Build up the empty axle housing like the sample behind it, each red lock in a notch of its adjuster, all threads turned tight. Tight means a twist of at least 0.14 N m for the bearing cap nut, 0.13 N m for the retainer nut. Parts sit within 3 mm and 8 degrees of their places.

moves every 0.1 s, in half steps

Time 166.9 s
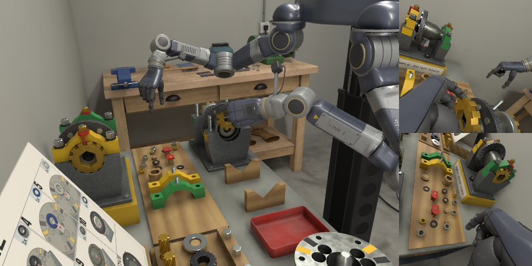C523 R456590536500600500468500405053t515501625i515593626m506543574r490540566l479539560e525566592 L521580483474539588596500528038t514489624i516416626m506455563r490457556l478458551e617599407

Le500500497
hold
hold
hold
Lt505466493
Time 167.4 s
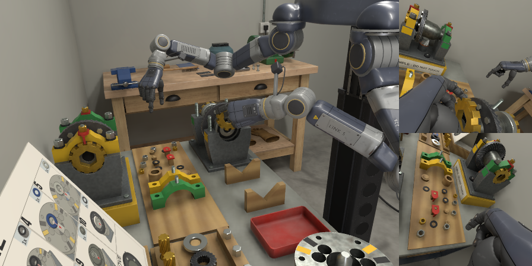C523 R456590535500600500468500405053t515501625i515593626m506543574r490540566l479539560e525566592 L521580483475538589596499528038t514489624i516416626m506455563r490457556l478458551e617599407

L504498501
hold
hold
hold
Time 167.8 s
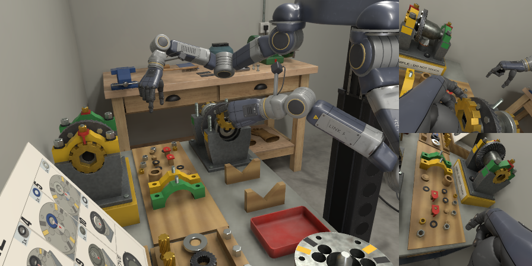C523 R456590535500600500468500405053t515501625i515593626m506543574r490540566l479539560e525566592 L521580483475538589596499528038t515489624i516416626m506455563r490457556l478458551e618599407

L502504504499498502500
L501512508494498501500
L501516511493498499500
L501518508496498499500
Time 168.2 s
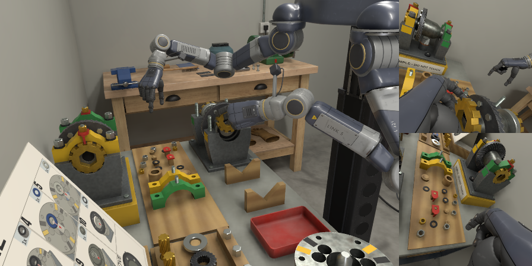C523 R456590536500600500468500405053t515501625i515593626m506543574r490540566l479539560e525566592 L520583485473542587596500529038t515489624i516416626m506455563r490457556l478458551e617600409

L502520504497498500500
L503522500
L504522498
L504522498
